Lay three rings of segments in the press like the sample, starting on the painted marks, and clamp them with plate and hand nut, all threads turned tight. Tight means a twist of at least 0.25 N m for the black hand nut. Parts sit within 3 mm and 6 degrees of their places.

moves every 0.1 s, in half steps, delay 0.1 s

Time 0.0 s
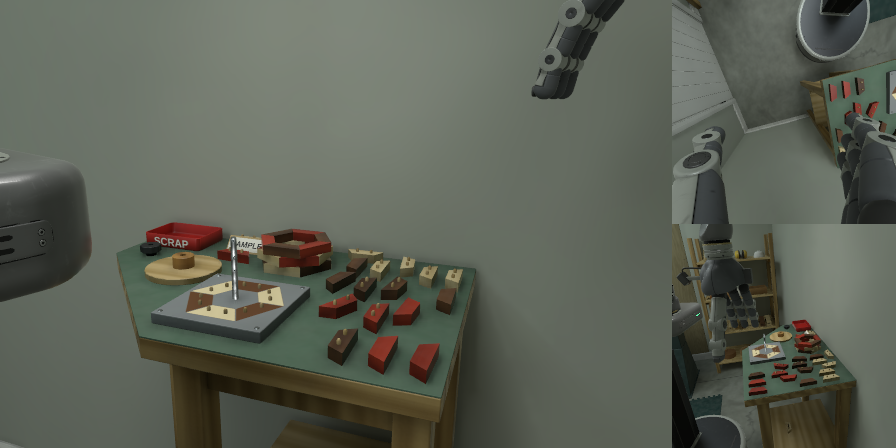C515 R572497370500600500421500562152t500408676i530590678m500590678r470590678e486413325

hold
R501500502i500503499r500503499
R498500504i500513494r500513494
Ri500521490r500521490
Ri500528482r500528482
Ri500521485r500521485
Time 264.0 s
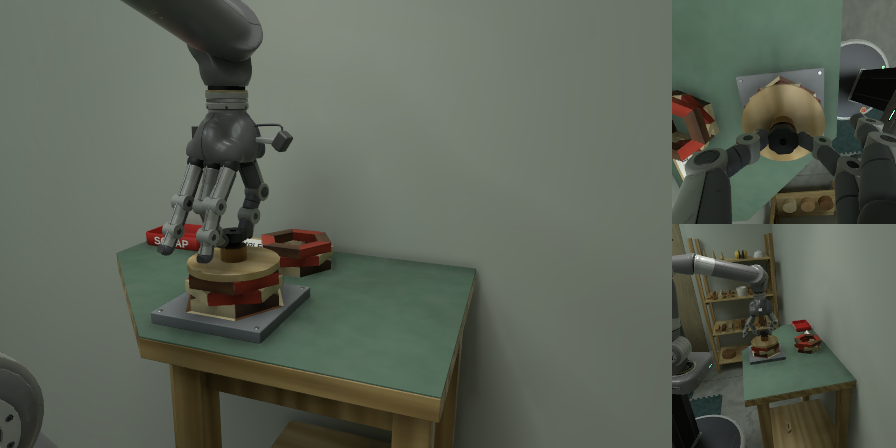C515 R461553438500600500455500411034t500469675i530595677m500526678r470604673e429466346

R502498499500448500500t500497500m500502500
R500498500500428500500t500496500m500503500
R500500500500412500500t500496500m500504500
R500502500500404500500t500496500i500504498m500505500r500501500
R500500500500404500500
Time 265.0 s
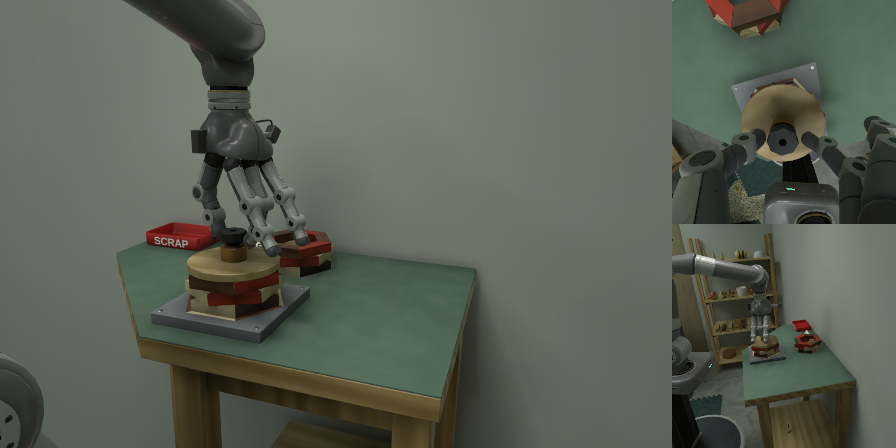C515 R461553438500600500585500448047t500464675i530611667m500534678r470611668e429466346

R500498500500404500500i500508494r500510491
R500498500500404500500i500504497r500505495
R500500500500404500500r500503497
R500500500500406500500
R500500500500406500500i500501498
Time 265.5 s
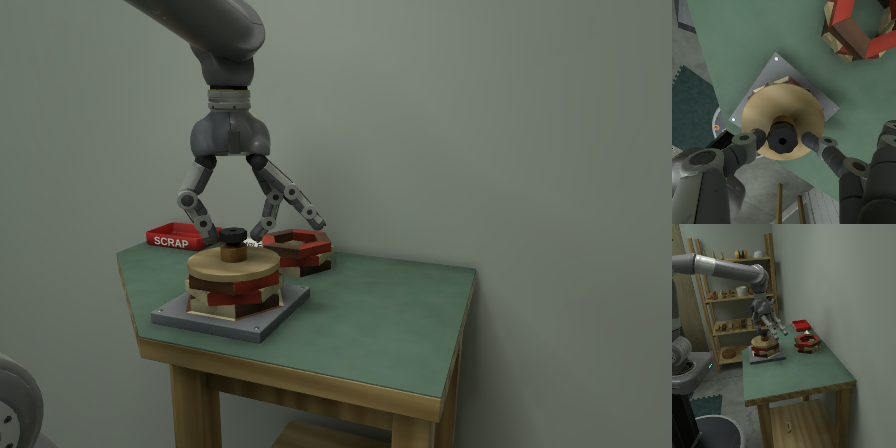C515 R461553438500600500593500537047t500464675i530624658m500534678r470623658e429466346

R500500500500404500500i500502498
R498500501500404500500i500503497
R498500501500404500500i500505496
R500500500502404499500
R500500500502404499500i500503497
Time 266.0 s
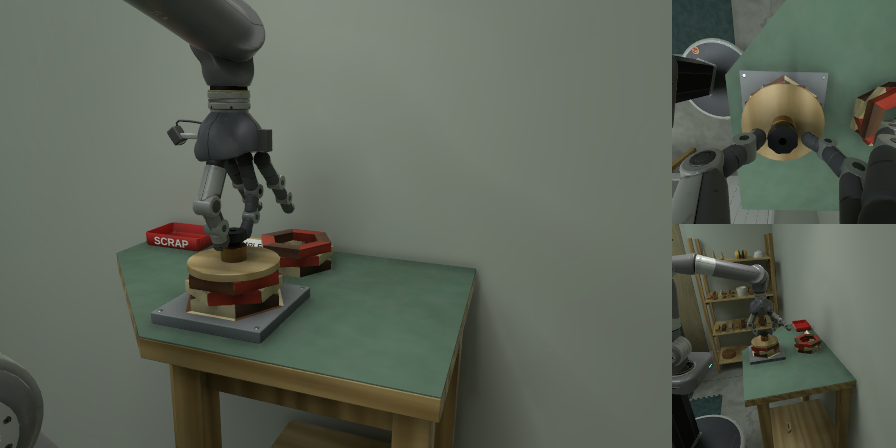C515 R461553438500600500526500596047t500464675i530622659m500534678r470625657e429466346

R499498498499404498500
R499500498499404498500
R500500500500404500500
R500500500500406500500i500499501
R500500500499406498500
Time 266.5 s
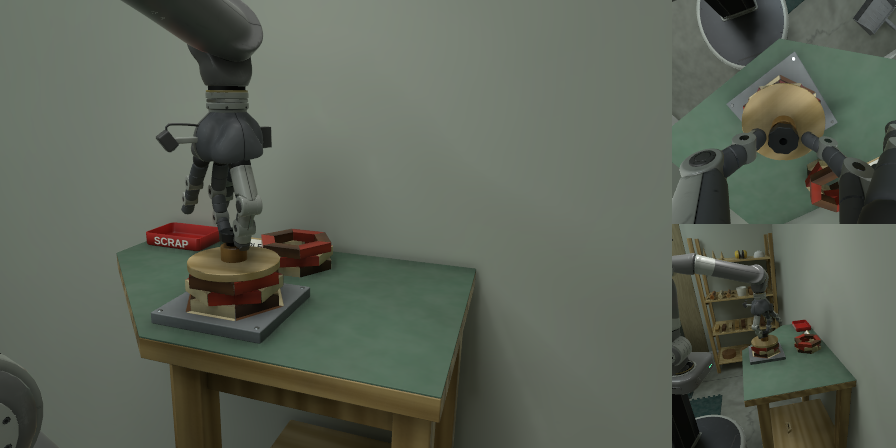C515 R461553438500600501438500579047t500464675i530625656m500534678r470625657e429466346

R500500497499404498500
R500500497500404500500
R500500500500404500500
R500500500499404498500
R500500500499404498500
